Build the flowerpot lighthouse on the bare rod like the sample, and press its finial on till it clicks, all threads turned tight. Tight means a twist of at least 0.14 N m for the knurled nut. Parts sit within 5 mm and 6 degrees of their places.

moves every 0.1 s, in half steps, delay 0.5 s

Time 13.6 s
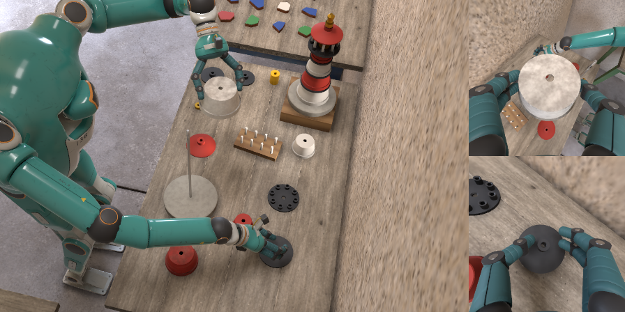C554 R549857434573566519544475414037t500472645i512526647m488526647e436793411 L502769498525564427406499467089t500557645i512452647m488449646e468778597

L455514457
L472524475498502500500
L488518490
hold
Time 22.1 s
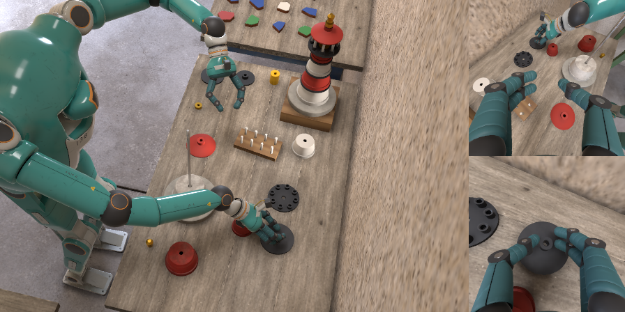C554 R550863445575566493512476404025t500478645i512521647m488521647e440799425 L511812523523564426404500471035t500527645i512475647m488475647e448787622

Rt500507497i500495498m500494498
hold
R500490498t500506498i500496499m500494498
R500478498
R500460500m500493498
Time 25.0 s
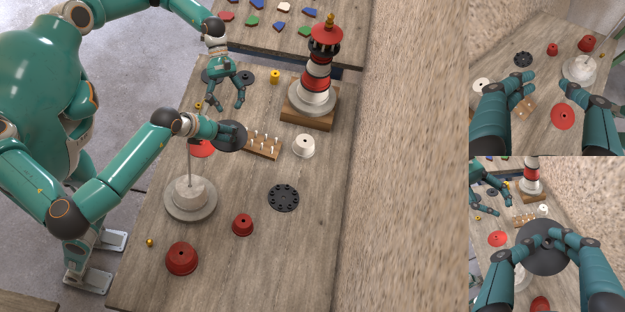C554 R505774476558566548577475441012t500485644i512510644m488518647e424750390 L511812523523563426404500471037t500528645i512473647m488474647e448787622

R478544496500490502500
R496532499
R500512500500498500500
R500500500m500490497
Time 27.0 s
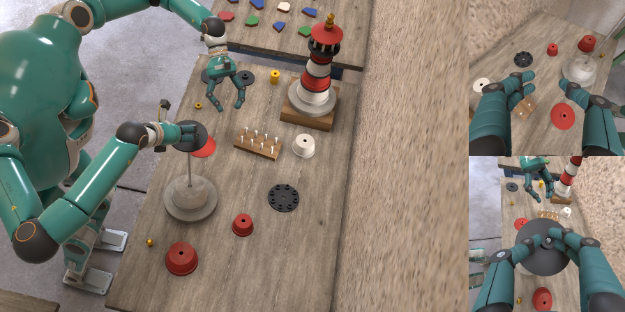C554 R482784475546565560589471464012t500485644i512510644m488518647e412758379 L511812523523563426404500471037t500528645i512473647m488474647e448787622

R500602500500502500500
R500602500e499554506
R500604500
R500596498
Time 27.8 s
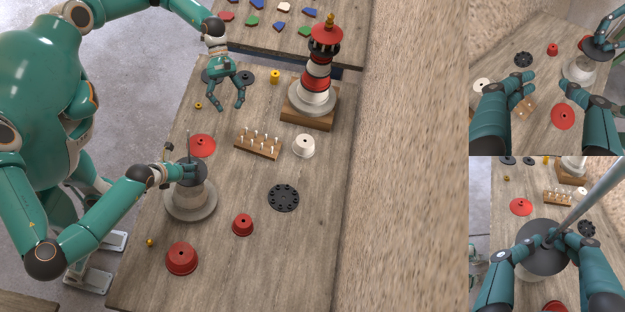C554 R482828475547565560588471463012t500485644i512510644m488518647e412781380 L511812523523563426404501471037t500528645i512473647m488474647e448786622

R500502500
hold
hold
R500500500t500504499m500492497
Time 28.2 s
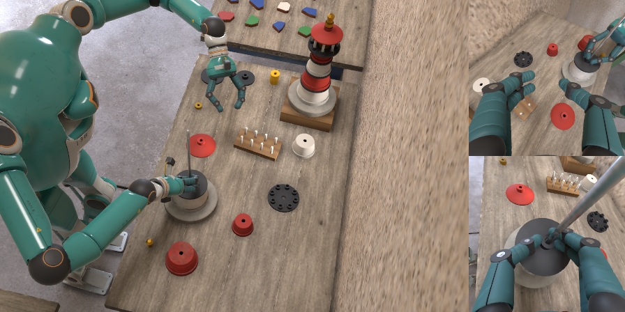C554 R482842475547565560588471463012t500485644i512510644m488518647e411788381 L511812523523563426404500471037t500528645i512473647m488474647e448786622

R500502500t500501500m500497499
Rt500499500i500501500m500501500
R498500498t500498500i500502500m500502500
R495494493t500496500i500504500m500503500
R490486488t500495500i500505500m500504500
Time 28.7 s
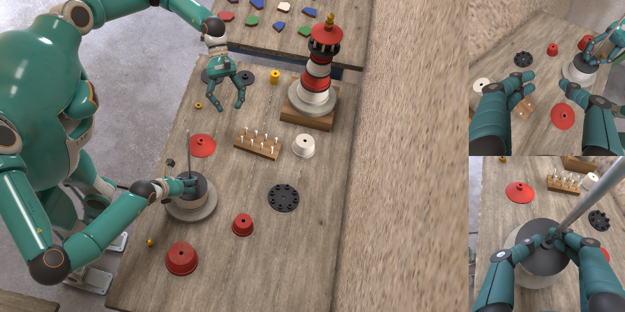C554 R482842475547565560588471463012t500484645i512510644m488518647e411788381 L511812523523563426404500471037t500528645i512473647m488474647e448787622

R482472478t500487500i500517501m500512500
R474462467t500480501i500527500m500519500
R467454459t500474501i500537499m500525500
R468450452t500472501i500531500m500527500
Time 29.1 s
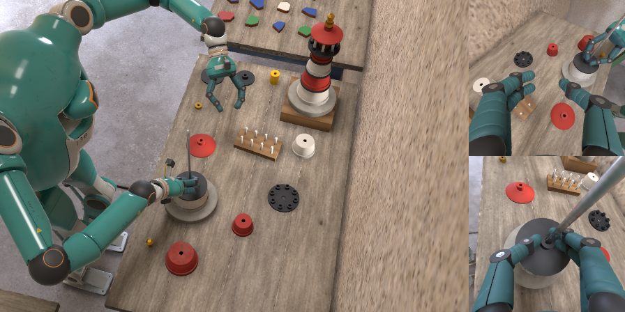C554 R482842475547565560588471463017t500482645i512513645m488520647e410788381 L511812523523563426404500471037t500528645i512473647m488474647e448787622

R492458442503498507500i500518500
R522472433506498511500t500489499m500511499
R547490423508500512500t500496499
R554508418510500512500
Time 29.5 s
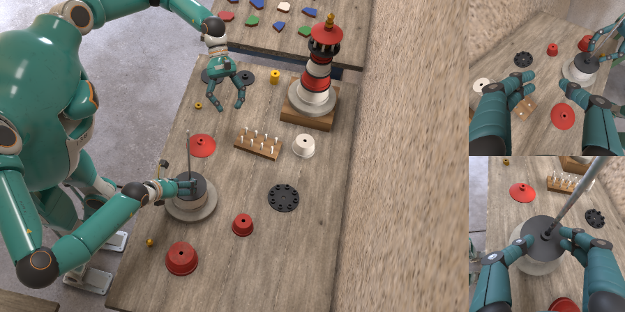C554 R477834468547565560588471462057t500463646i512538646m488537647e404780376 L511812523523563426404500471037t500528645i512473647m488474647e448787622

R544520416510500514500
R528530416510498514500
R505542416508498512500
R484550420508500512500
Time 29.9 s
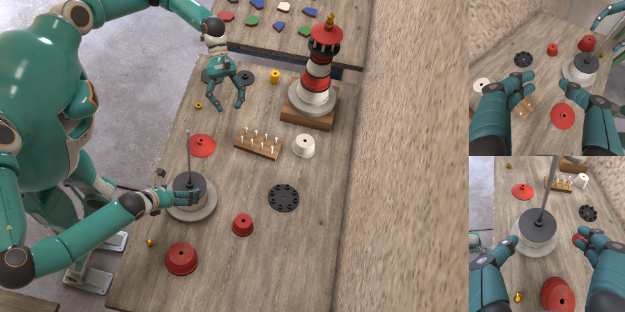C554 R480828454543566562590478462094t500444646i512556646m488555647e398771372 L511812523523563426404500471037t500528645i512473647m488474647e448787622

R472554432508500512500
R467558447506500511500
R475554469504500509500e490520500
R486544485505500507500e500516502
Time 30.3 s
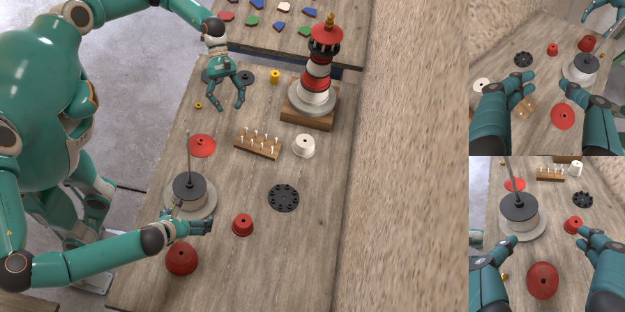C554 R486834435536565567592490462095t500444645i512556646m488556646e396779372 L511812523523563426404500471037t500528645i512473647m488474647e448787622

R493526495e502512502
hold
hold
hold
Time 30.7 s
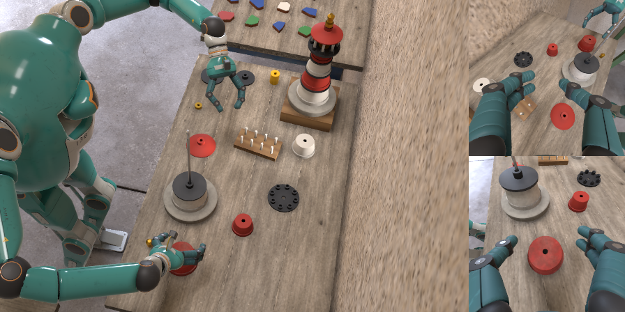C554 R480846423531564571592499461095t500444645i512556646m488556646e392785372 L511812523523563426404500471037t500528645i512473647m488474647e448787622

R502528500t500506500i500495500m500495500
R502552500498500500500t500514500i500487500m500488500
R500554500i500487500m500487500
R502536500t500508500i500487500m500488500
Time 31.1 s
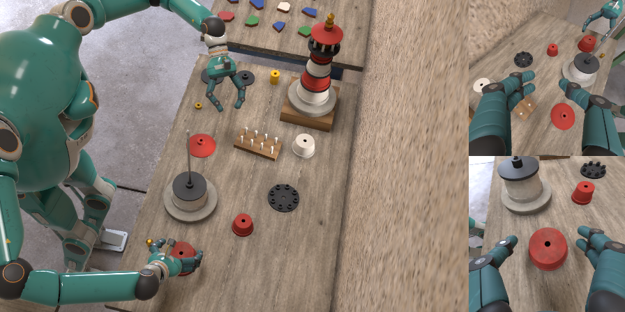C554 R479849423530563572592501461095t500444645i512556646m488556646e392786372 L511812523523563426404501471037t500528645i512473647m488474647e448786622

R500522500t500493500i500494500m500499500
R498514500t500494500i500499500m500498500
Rt500502500i500497500m500495500
Rt500510500i500491500m500490500
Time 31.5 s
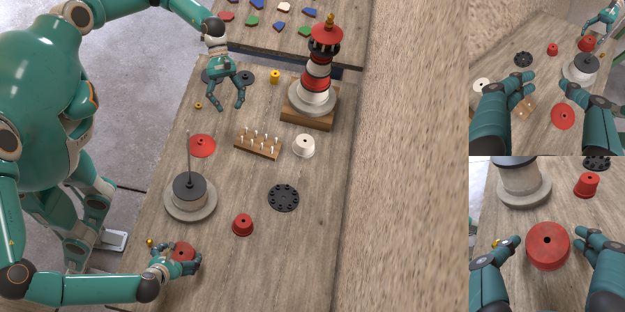C554 R480857423530564571592500461075t500454645i512546646m488547646e393791374 L511812523523564426404500471037t500528645i512473647m488474647e448787622

Rt500512500i500490500m500489500
Rt500515499i500486499m500486499
hold
R500498500i500488499m500487499
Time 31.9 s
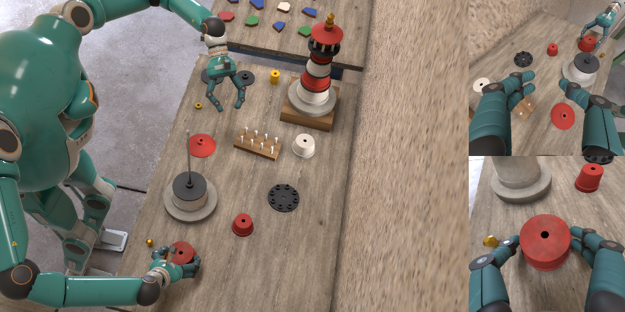C554 R480861423530564571592500461078t500449646i512543646m488545646e394793374 L511812523523564426404500471037t500528645i512473647m488474647e448787622

R500490500
R502478500
R502460500
R502448500
R514434503e503462492
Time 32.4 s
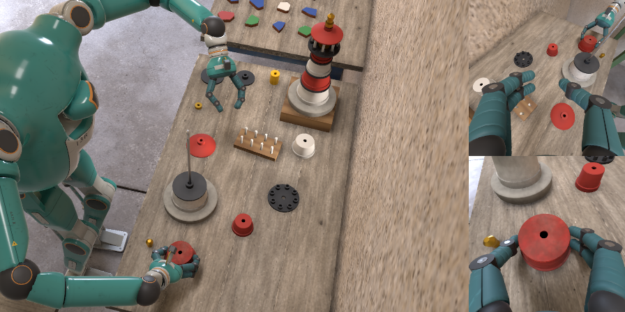C554 R479861423530564571592500461074t500450645i512541647m488543647e394793374 L511812523523563426404500471037t500528645i512473647m488474647e448787622

R527428509e517462497
R540420515e528464503
R547418521e535468508
R553410524e539468511
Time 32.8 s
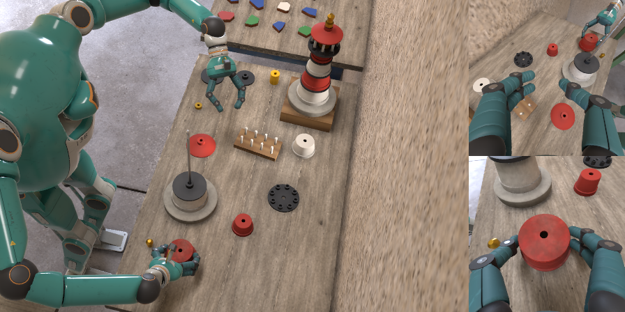C554 R480854423530564571592500461074t500450645i512541647m488543647e393789373 L511812523523563426404500471037t500528645i512473647m488474647e448787622

R550412525e540470513
R550412529e540468515
R547410531e540466517
R543410534e539466519
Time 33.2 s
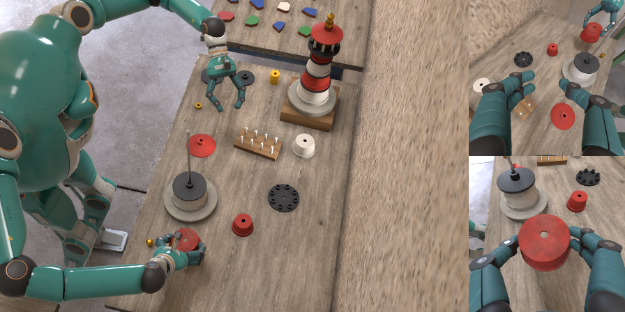C554 R486838425530564571592500461074t500450645i512541647m488543647e398781373 L511812523523563426404500471037t500528645i512473647m488474647e448786622

R538410535e537464519
R534408539500502498500e535462521
R527410542e531462520
R522404545e531458522
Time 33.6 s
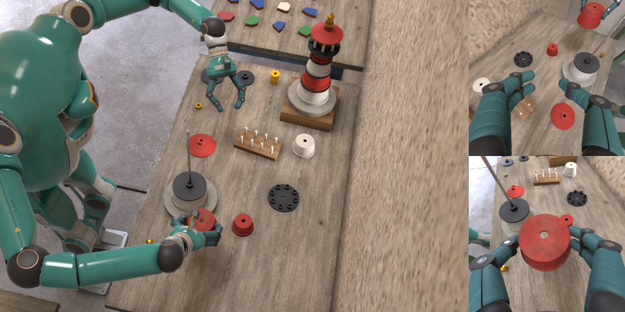C554 R497819431529564571592500461074t500450645i512541647m488543647e407774377 L511812523523563426404500471037t500528645i512473647m488474647e448786622

R513412549e527460521
R502408553e521456520
R492412557e515456517
R477420561e506458511
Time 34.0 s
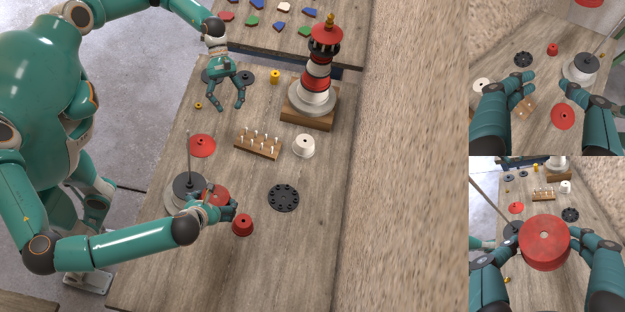C554 R505799440530564571592500461074t500450645i512541647m488543647e415765381 L511812523523563426404500471037t500528645i512473647m488474647e448786622

R465428561e499462506
R448434562e488462498
R436452562e481468492
R429474556e476476487
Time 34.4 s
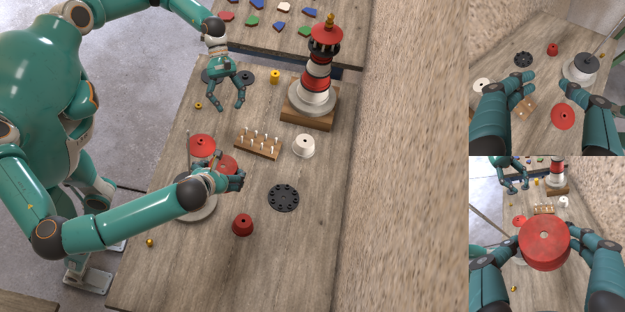C554 R507779451530564571592500461074t500450645i512541647m488543647e420756386 L511812523523563426404501471037t500528645i512473647m488474647e448786622

R428488550e474482487
R443514534e476496486
R464524520e484502489
R484522507
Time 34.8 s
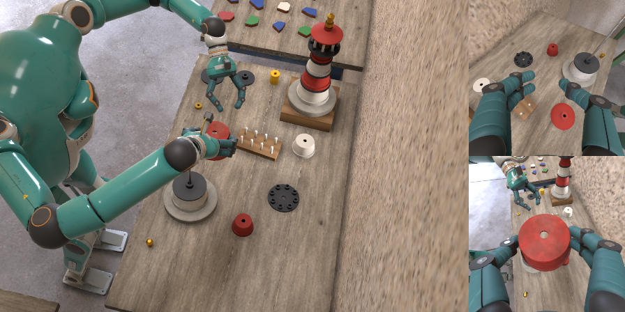C554 R497765464530564571592500461074t500450645i512541647m488543647e418748385 L511812523523564426404500471037t500528645i512473647m488474647e448787622

R496508501
hold
hold
R503504496502500500500
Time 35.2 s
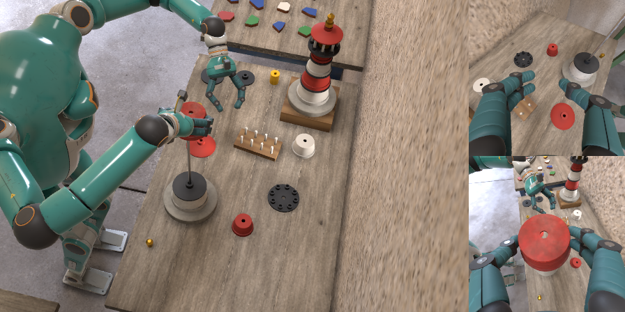C554 R484764473530564571592500461074t500450645i512541647m488543647e413746382 L511811523523563426404501471037t500528645i512473647m488474647e448787622

R505510495504500501500
R505512497
R502512498
R500518500
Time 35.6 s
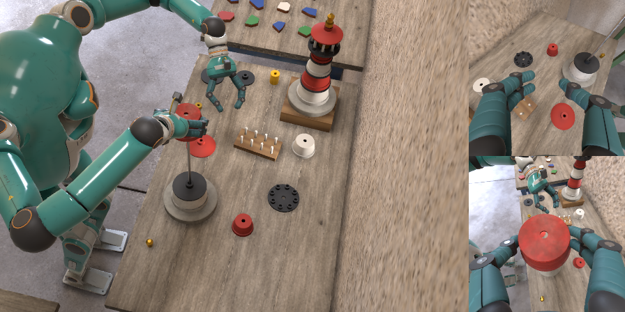C554 R482766474530564571592500461074t500450645i512541647m488543647e412747382 L511812523523563426404500471037t500528645i512473647m488474647e448787622

R498528500
R500540500
R500554500
R500572500
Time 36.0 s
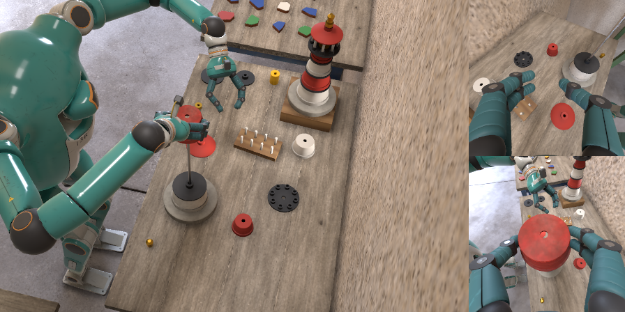C554 R483768473530563572592501461074t500450645i512541647m488543647e412748382 L511812523523564426404500471037t500528645i512473647m488474647e448787622

R500590500e497534491
R500598500e499536494
R498600500e499542496
R498598500e500544498
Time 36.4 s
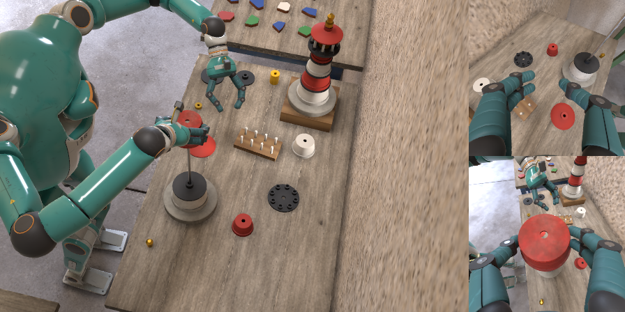C554 R483776473530563572592501461074t500450645i512541647m488543647e412752380 L511812523523563426404500471037t500528645i512473647m488474647e448787622

R500602498e502546498
R500602498e506548501
R500598498e504548503
R500596500e505550507
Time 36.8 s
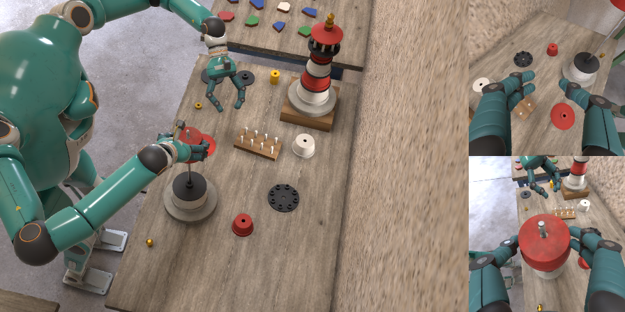C554 R483795473530563572592501461074t500450645i512541647m488543647e412761379 L511812523523563426404500471037t500528645i512473647m488474647e448786622

R500594500e504550509
R498570500
R498538500
R500516500
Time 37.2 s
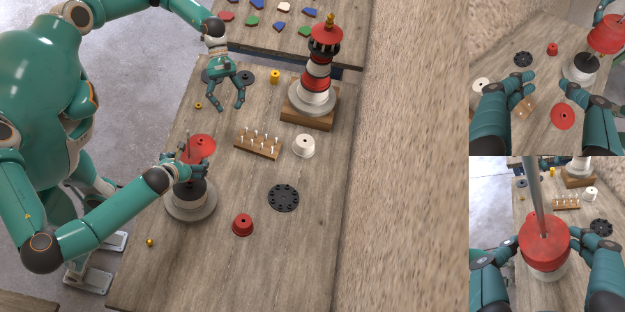C554 R484818473530563572592501461074t500450645i512541647m488543647e413771380 L511812523523564426404500471037t500528645i512473647m488474647e448787622

R500506500
hold
hold
hold
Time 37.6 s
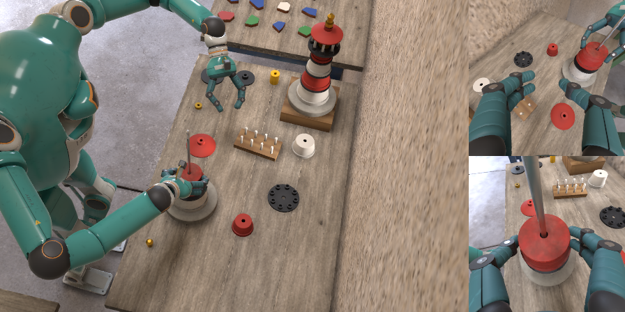C554 R484835473530563572592501461074t500450645i512541647m488543647e413780381 L511812523523564426404500471037t500528645i512473647m488474647e448786622

Le501514496
Le498540487
Le498558479
Le499564473
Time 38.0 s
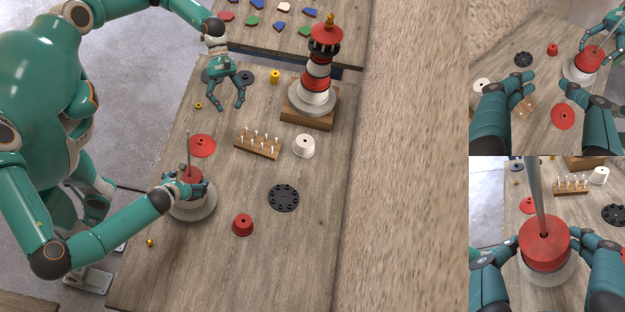C554 R484836473530563572592501461074t500450645i512541647m488543647e413780381 L511812523523563426404500471037t500528645i512473647m488474647e448786622

Le498566467
Le499564461
Le498560457
Le499560451
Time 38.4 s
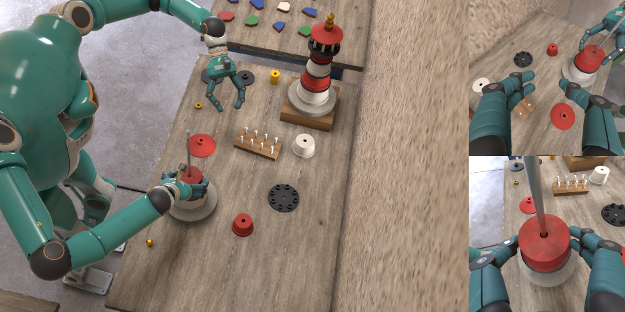C554 R484836473530563572592501461074t500450645i512541647m488543647e413780381 L511811523523563426404500471037t500528645i512473647m488474647e448794620

Le499554449
hold
L500500500
hold
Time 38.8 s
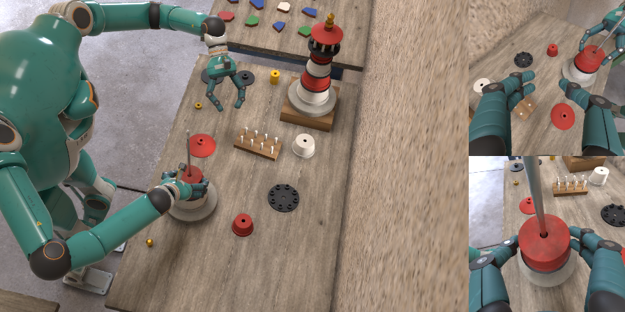C554 R484836473530563572592501461074t500450645i512541647m488543647e414780381 L511812523523563426404500471037t500528645i512473647m488474647e447808612

hold
R500500500m500488499 L499502504
R500502500t500507500i500495500m500494500 L496510522500498498500e484510509
Rt500499500i500501500m500501500 L492520543503494496500
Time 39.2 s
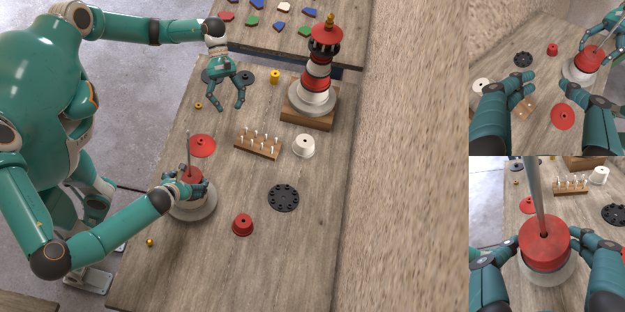C554 R484836473530563572592501461074t500450645i512541647m488543647e414780381 L511812523523563426404500471037t500528645i512473647m488474647e447815605

R500502502t500498500i500502500m500502500 L488530565503490496500
R498500500t500497500i500503500m500503500 L485536583503486494500
R497494493t500497500i500504500m500504500 L484540591503484494500
R493484484t500497500i500508500m500505500 L483538592505484493500e423518545
R487474471t500501500 L483538594505484493500
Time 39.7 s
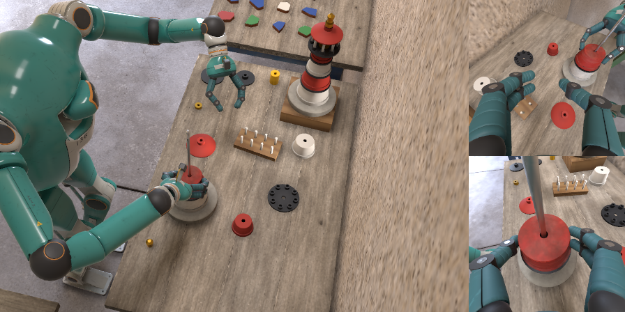C554 R484837473530563572592501461075t500450645i512541647m488544647e414780381 L510813526524564427405501470037t500528645i512473647m488474647e444816608

R483466460 L483538594505484495500
R480456452 L481538594505484495500
R481452446500502500500 L483538594505484493500
R506454444500510500500t500501500 L483540594507484493500e426510515
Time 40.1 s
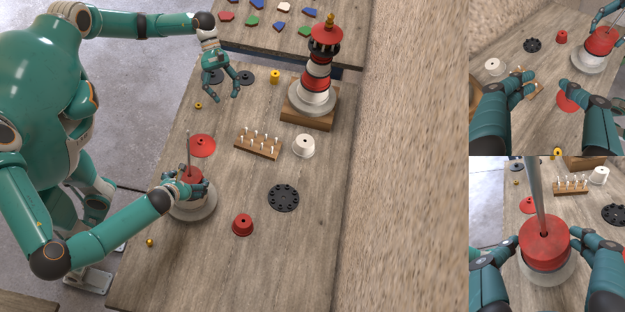C554 R483836472530563572592501461082t500446645i512544647m488547647e412779380 L507821545534564431409506459037t500528645i512473647m488474647e428820619

R538460450500518500500 L483540592507484495500
R571478466500526500500 L485542591507484495500
R591496482500530500500e543490520 L485546593507482495500
R597512491500530500500e556496528 L485548591507482495500
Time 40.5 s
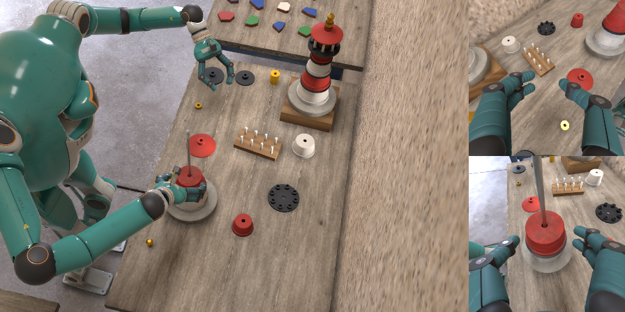C554 R479828463531563572592501460085t500447645i512550647m488550647e403774374 L504830566545565439415512449037t500528645i512473647m488474647e410821626

R597522493500530500500e557502533 L484550587507484495500
R590538496500532500500 L486556577507484495500
R584550499498532500500 L488560565505486497500
R573566501498530500500 L492556545504490499500
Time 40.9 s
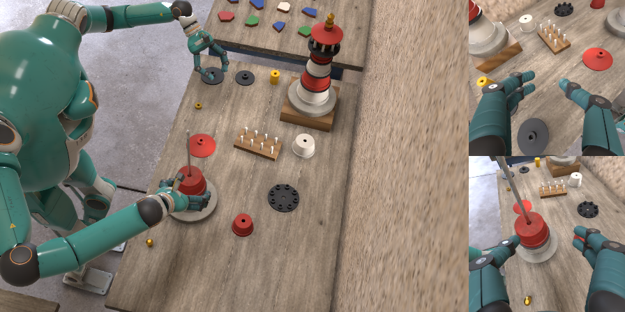C554 R490821454541563566585501447084t500448645i512550647m488550647e406770376 L500839587555565448422518440037t500528645i512473647m488474647e396823628

R560578503500530500500 L496546524504492499500
R540586501500530500500 L499526508502496498500
R524584500498528500500
R512572500498522500500 L500500500
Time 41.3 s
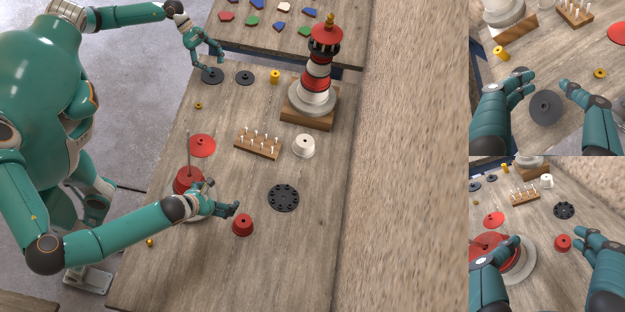C554 R511827453554563555570502429084t500448645i512550647m488550647e418772383 L497851605563566459431524432037t500528645i512473647m488474647e386825626

R504554501500514500500
R502528498500508498500
R500510500
hold
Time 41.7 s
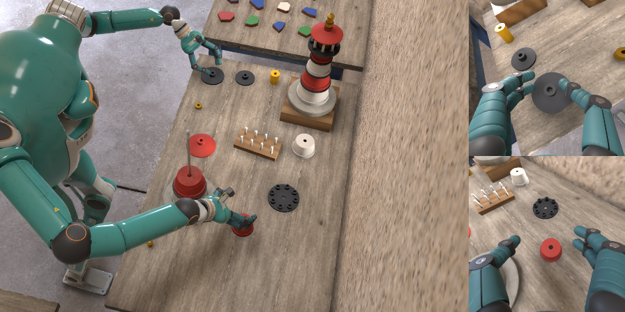C554 R522844453565564542553502415084t500448645i512550647m488550647e426782391 L496859610566566463434525429037t500528645i512473647m488474647e384827624

hold
Rt500504500i500496500m500496500 L498518498t500496500i500504500m500505500e500510490
Rt500505500i500495500m500495500 L498534498t500488500i500512500m500512500e499516484
Rm500495500 L498534500t500497499i500502499m500503499
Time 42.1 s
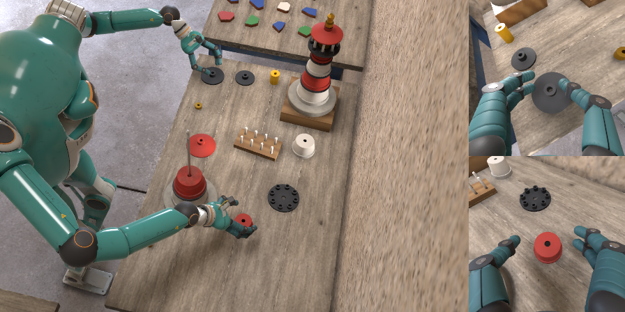C554 R524853453569563536545501411084t500448645i512550647m488550647e425790393 L496859610566566463434526429037t500528645i512473647m488474647e384827624

Rt500503500i500495500m500495500 L498526500t500498500i500502500m500503500
L500516500t500498500i500502500m500502500
Rt500502500 Lt500495499i500504499m500504499
Rt500502500 Lt500492498i500507499m500507498
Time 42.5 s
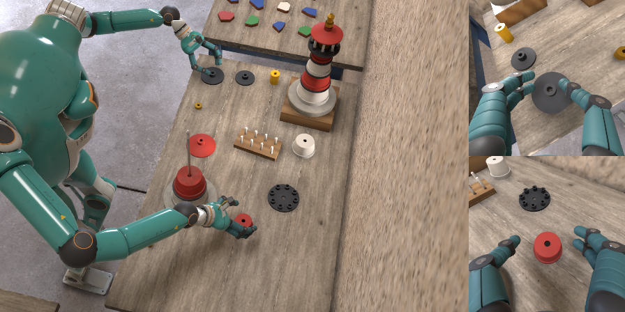C554 R523853453569563536545501411082t500450645i512549647m488549647e424790393 L496861609565566463434525429034t500526645i512475647m488475647e383828623

Rt500501500i500498500m500498500 Lt500495499i500504499m500504499
Rt500505500i500495500m500495500 Lm500503499
Rt500501500i500499500m500501500 L500498500t500497499i500501500m500504499
Ri500501500m500501500 L500490500t500496499i500502500m500505499
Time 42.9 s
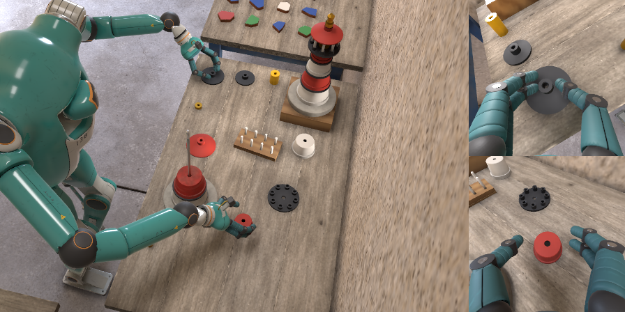C554 R523853453569563536545501411073t500454645i512544647m488544647e424790393 L496866609566566463434526429023t500521645i512480646m488481647e383829621

L500478500
L500462500m500506499
L500448498t500496499i500502500
L503438486500504502500m500507498e511484516
